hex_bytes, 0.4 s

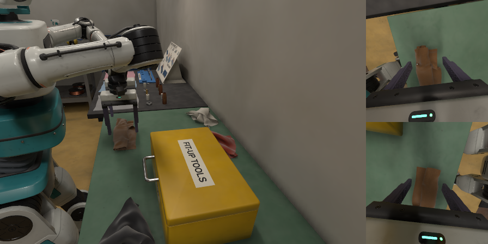R -234 440 758, 1 100 -1, -97 1 -23, 96. L -274 440 925, 0 100 1, 97 0 24, 96. Base. Camera 511, 1 46 89, 100 -3 0

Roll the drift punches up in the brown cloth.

7C78F48AD8017FF7E7CE27BC72E8AF7FE80180D9A4800800800
